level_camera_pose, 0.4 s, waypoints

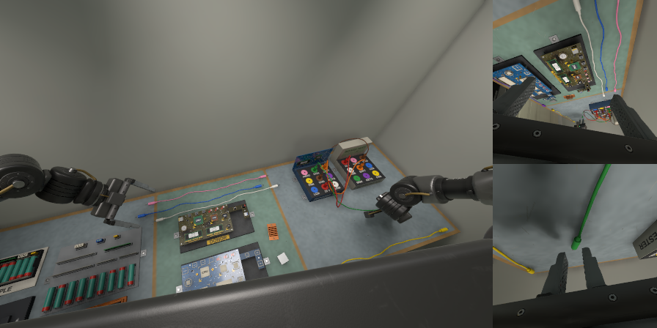R 618 720 311, 61 74 27, -40 0 91, 23. L -341 562 249, 57 82 8, 21 -24 95, 110. Base. Head -9 53. Camera 766, 0 80 60, 100 0 0
R654680328561574527460500591023 L415640312557582508521476595110 B500500500 E500500

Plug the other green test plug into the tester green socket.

R659684331565574516476500597023 L415641312
